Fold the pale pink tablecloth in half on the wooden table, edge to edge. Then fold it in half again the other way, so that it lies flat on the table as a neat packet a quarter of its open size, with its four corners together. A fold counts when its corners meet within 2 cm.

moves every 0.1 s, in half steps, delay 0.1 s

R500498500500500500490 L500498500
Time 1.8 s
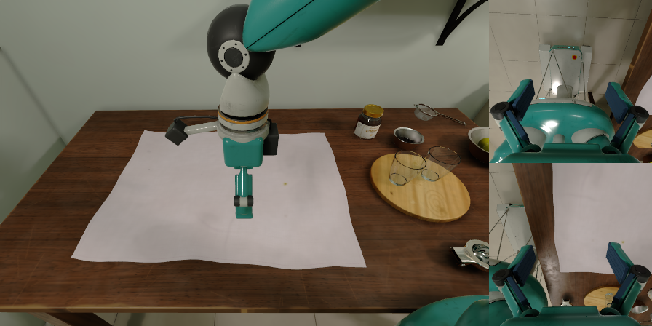C544 R497580318500600500501500600096e557486301 L477569227500600500501500600096e527490178

R516506507500512500500
R543520516500532500476
R563534525500550500500
R574540529500560500479 L503496500
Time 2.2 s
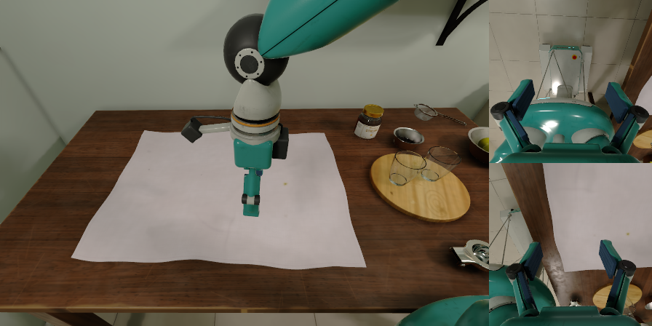C544 R503583320500600500517500598073e559485301 L477569227500600500501500600096e527490179

R578542531500564500500
R581544531500564500478
R581544531502564499500
R581542531502564499482
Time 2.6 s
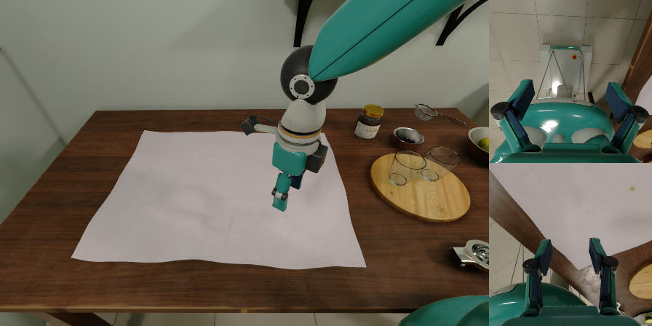C544 R520593327500600499562501579048e565485301 L477569227500600500501500600096e527490179

R578542531502564499500
R578544531500564500491
R580544532500562500500
R580542532502562499500
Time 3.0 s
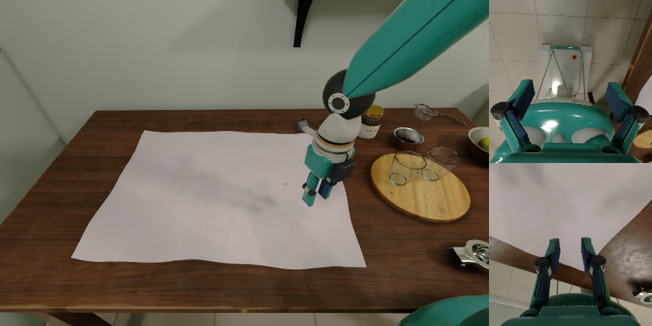C544 R538604334499600499592501540030e567486304 L477569227500600500501500600096e527490178

R571538529502556499500
R559532523500548497500
R539520515500532497500
R516506507
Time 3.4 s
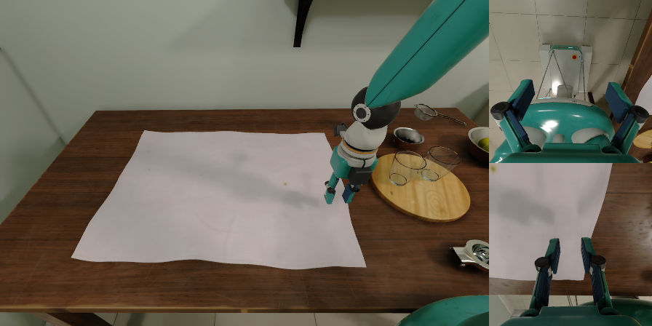C544 R552612339500600500600500501030e567489310 L478569227500600500501500600096e527490178

hold
hold
R500498500
hold
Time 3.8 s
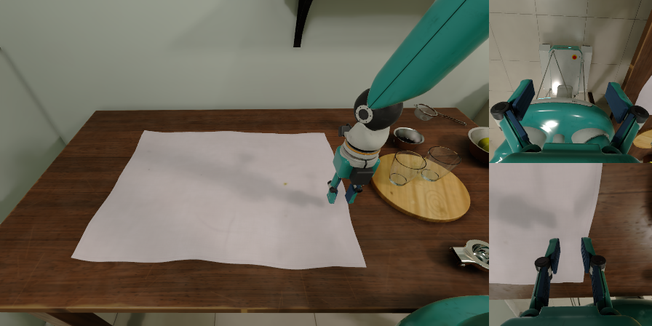C544 R553612340500600500600500499030e567490311 L477569227500600500501500600096e527490179

hold
R500496500
hold
hold
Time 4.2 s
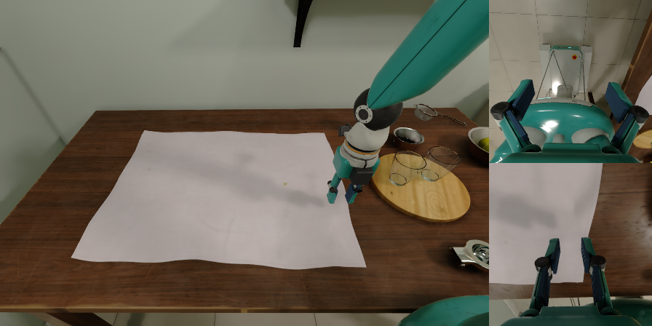C544 R553612340500600500600500499030e567490311 L477569227500600500501500600096e527490179

R500502500
R499518498
R499536498
R497544500
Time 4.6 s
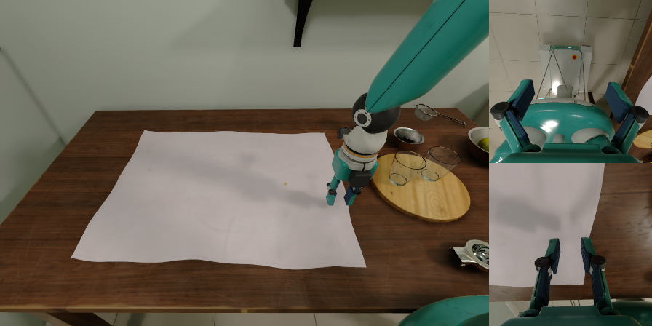C544 R553615339500600500600500499030e567491312 L478569227500600500501500600096e527490179

R499542498
R500532500
R501520502
R501500502500500500497
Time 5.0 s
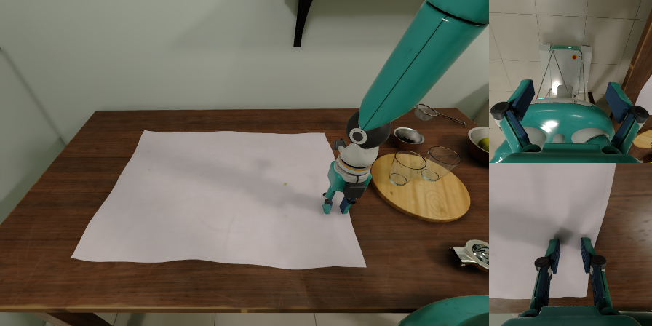C544 R553622339500600500600500499030e565496319 L477569227500600500501500600096e527490179

R501500502500500500490
R500498500500500500490
R500498500500500500490
R501498502500500500505
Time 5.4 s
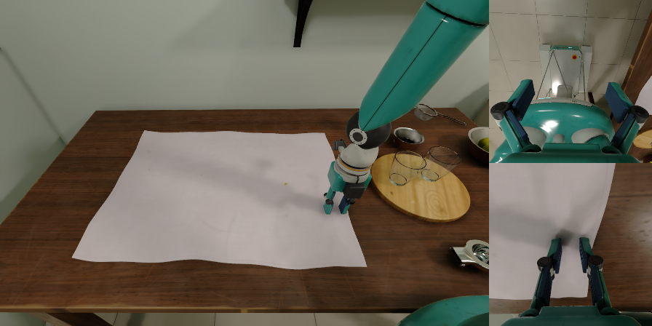C544 R553623339500600500600500499021e565496319 L478569227500600500501500600096e527490179

hold
hold
R500504500
R500508500
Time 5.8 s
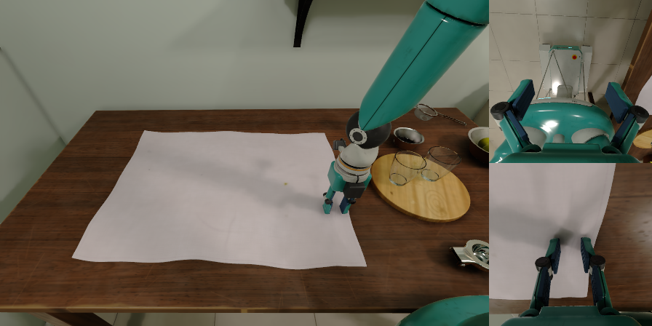C544 R553623339500600500600500499031e565496319 L477569227500600500501500600096e527490179

hold
R500508500500500500497
hold
R500508500498500501509
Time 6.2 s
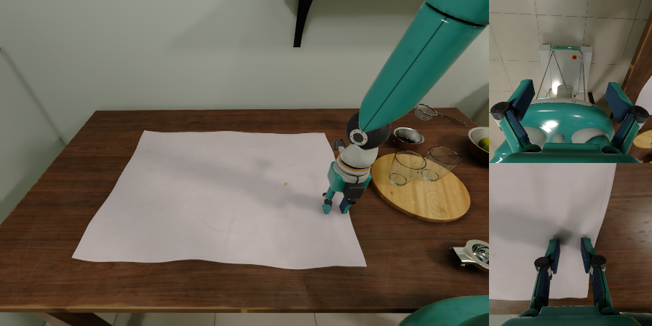C544 R552623339501600500600499499031e564496320 L478569227500600500501500600096e527490179

hold
hold
hold
hold
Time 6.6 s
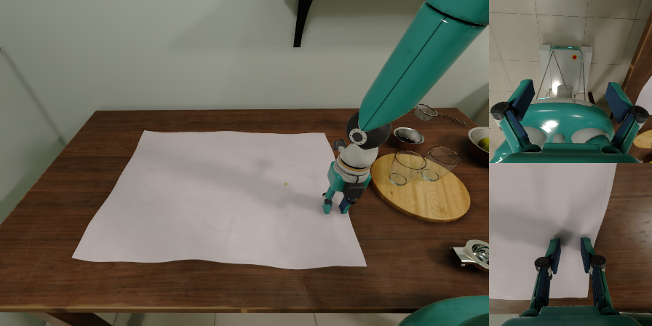C544 R552623339500600500600500499030e565496320 L478569227500600500501500600096e527490179

hold
R513506500
R526504499500498500500
R537504500
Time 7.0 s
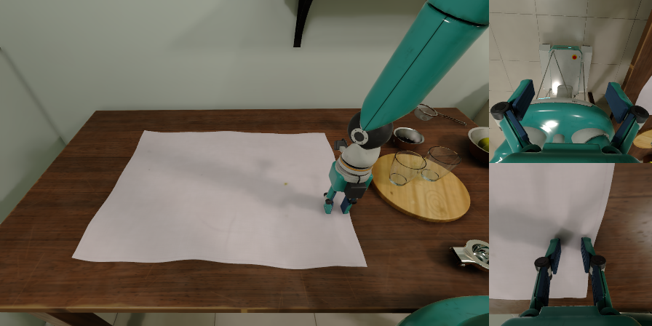C544 R554623339500600500600500499030e565496320 L477569227500600500501500600096e527490179

R544504499500496500500
R546504498
R546504498499496498500
R541504499
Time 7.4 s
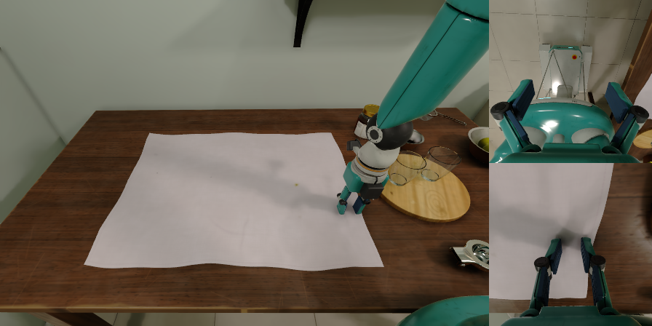C544 R562623339499600500600501502030e568495319 L477569227500600500501500600096e527490179

R534502500
R521496500499498498500
R510488499
hold
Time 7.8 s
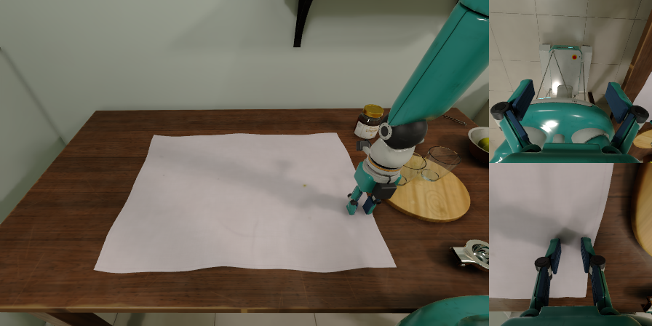C544 R567622339500600500600500503030e571495319 L478569227500600500501500600096e527490179

hold
hold
hold
hold
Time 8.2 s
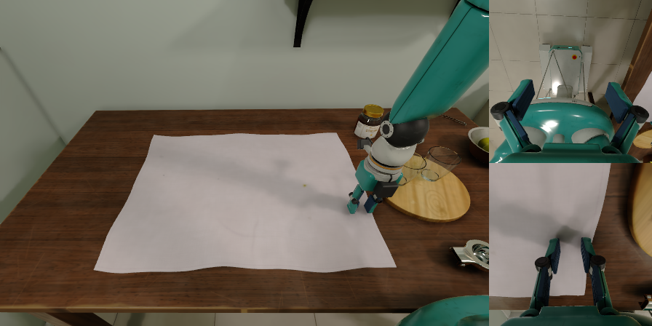C544 R567621339500600500600500503030e571494318 L477569227500600500501500600096e527490178

R483474496500498500500
R461450491500494500500
R442436487501492502500
R430436483501490502500
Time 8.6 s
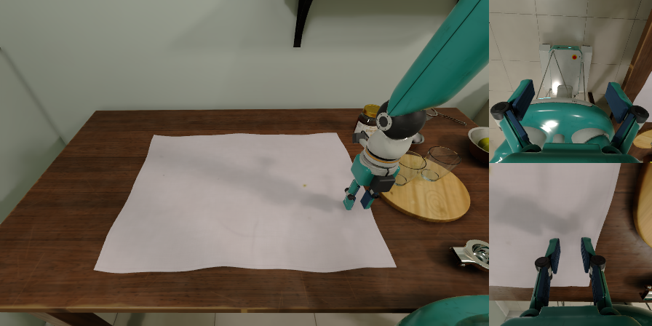C544 R562614337500600500600500506030e570491313 L478569227500600500501500600096e527490178

R419446482501488502500
R409458480501486502500
R405476478501486502500
R401490476500486503500
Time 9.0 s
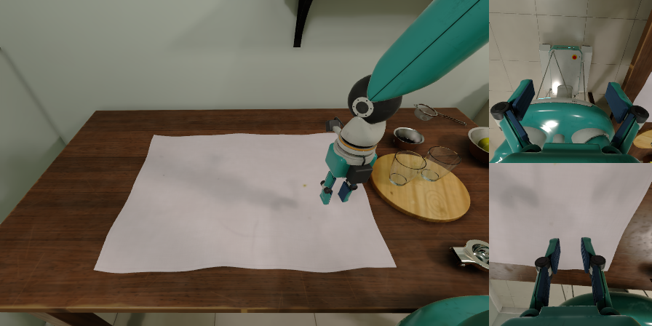C544 R543604333500600502599500516030e569485302 L478569227500600500501500600096e527490179

R398496476500486503500
R397498477501486504500
R398500476501486504500
R400500477500486503500
